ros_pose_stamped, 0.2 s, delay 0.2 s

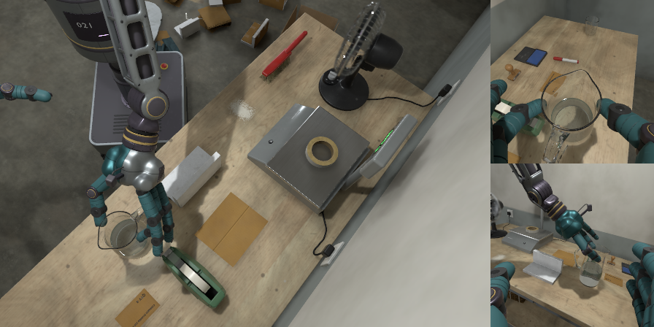R 704 -75 366, 41 90 -16, 91 -38 16, 202, tips 0 -119 232, 37 116 235, 0 116 235, -37 116 235. L 948 175 243, 71 -32 -63, -41 -91 0, 90, tips 0 59 232, 37 -124 232, 0 -59 234, -37 -125 232. Camera 1146 441 1166, -36 8 -93, 8 100 6
right_pose: {position: {x: 0.7036, y: -0.0747, z: 0.3658}, orientation: {x: -0.604, y: -0.461, z: -0.572, w: 0.308}}
right_gripper: {position: 0.2017}
right_thumb: {thumb_x: 0.0000, thumb_y: -0.1190, thumb_z: 0.2321}
right_index: {index_x: 0.0368, index_y: 0.1163, index_z: 0.2347}
right_middle: {middle_x: 0.0000, middle_y: 0.1163, middle_z: 0.2347}
right_ring: {ring_x: -0.0368, ring_y: 0.1163, ring_z: 0.2347}
left_pose: {position: {x: 0.9477, y: 0.1753, z: 0.2432}, orientation: {x: 0.883, y: -0.187, z: 0.422, w: 0.092}}
left_gripper: {position: 0.0898}
left_thumb: {thumb_x: 0.0000, thumb_y: 0.0589, thumb_z: 0.2320}
left_index: {index_x: 0.0368, index_y: -0.1240, index_z: 0.2324}
left_middle: {middle_x: 0.0000, middle_y: -0.0592, middle_z: 0.2345}
left_ring: {ring_x: -0.0368, ring_y: -0.1245, ring_z: 0.2323}

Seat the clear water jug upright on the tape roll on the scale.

right_pose: {position: {x: 0.7030, y: -0.0750, z: 0.3660}, orientation: {x: -0.604, y: -0.461, z: -0.573, w: 0.308}}
left_pose: {position: {x: 0.9428, y: 0.1848, z: 0.2656}, orientation: {x: 0.883, y: -0.182, z: 0.425, w: 0.086}}
left_gripper: {position: 0.0750}
left_thumb: {thumb_x: 0.0000, thumb_y: 0.0312, thumb_z: 0.2258}
left_index: {index_x: 0.0369, index_y: -0.1241, index_z: 0.2323}
left_middle: {middle_x: 0.0000, middle_y: -0.0169, middle_z: 0.2244}
left_ring: {ring_x: -0.0369, ring_y: -0.1246, ring_z: 0.2322}
